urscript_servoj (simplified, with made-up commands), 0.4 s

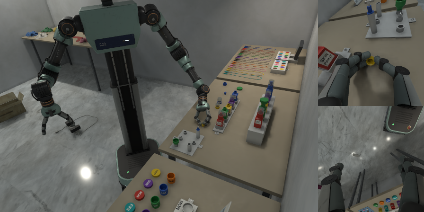R joints 0 37 109 39 -105 -90, 410 -386 222, 0 0 -100, -21 98 0, 126, tips 0 -75 146, 12 74 147, -12 74 147. L joints -14 31 54 135 -39 -50, 402 438 22, 79 -32 -53, -52 -81 -28, 10, tips 0 15 144, 12 -9 144, -12 -16 147. Torso joints 901. Base. Camera 1419 -7 897, -82 14 -55, 23 97 -9
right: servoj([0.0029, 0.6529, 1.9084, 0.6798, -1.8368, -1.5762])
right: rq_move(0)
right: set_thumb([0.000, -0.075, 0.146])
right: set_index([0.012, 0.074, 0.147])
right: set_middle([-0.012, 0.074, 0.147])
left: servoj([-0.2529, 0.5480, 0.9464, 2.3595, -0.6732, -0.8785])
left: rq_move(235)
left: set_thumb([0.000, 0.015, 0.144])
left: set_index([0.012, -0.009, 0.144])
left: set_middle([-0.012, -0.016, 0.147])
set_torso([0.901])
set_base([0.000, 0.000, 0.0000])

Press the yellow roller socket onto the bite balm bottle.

right: servoj([0.0034, 0.6520, 1.9082, 0.6788, -1.8375, -1.5766])
left: servoj([-0.3448, 0.6285, 1.1175, 2.1970, -0.5756, -0.8566])
left: rq_move(255)
left: set_thumb([0.000, 0.009, 0.142])
left: set_index([0.012, -0.008, 0.144])
left: set_middle([-0.012, -0.005, 0.144])
